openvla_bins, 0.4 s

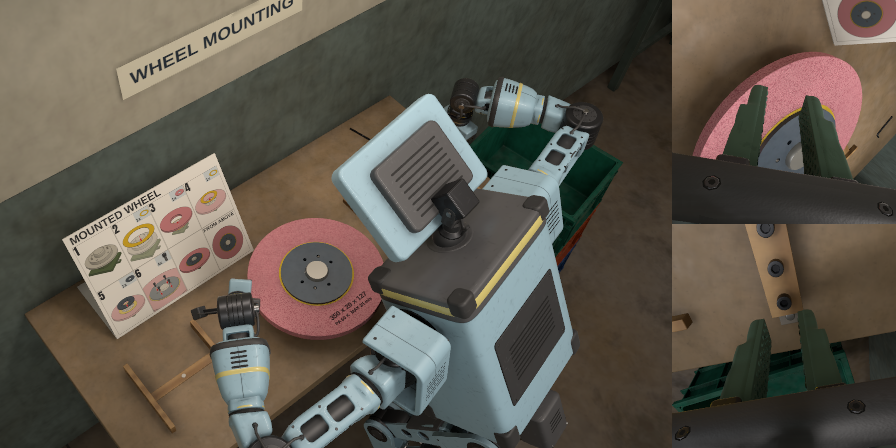R 330 -220 2217, -6 59 81, -65 -63 41, 22. L -217 175 1758, -8 0 100, 8 -100 0, 25. Base. Camera 1733, 6 -58 -81

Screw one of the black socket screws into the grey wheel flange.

128 130 130 128 128 128 50 128 128 127 128 128 128 58 128 128 128
